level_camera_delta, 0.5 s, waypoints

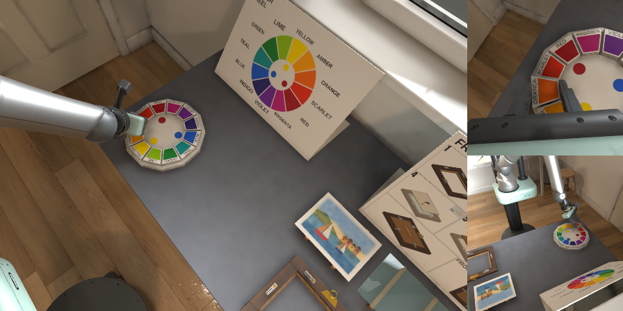R -254 719 437, 5 83 56, 97 11 -23, 42. Camera 771, 3 91 42, 100 -3 0

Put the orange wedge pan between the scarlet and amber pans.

R503513499500500499490
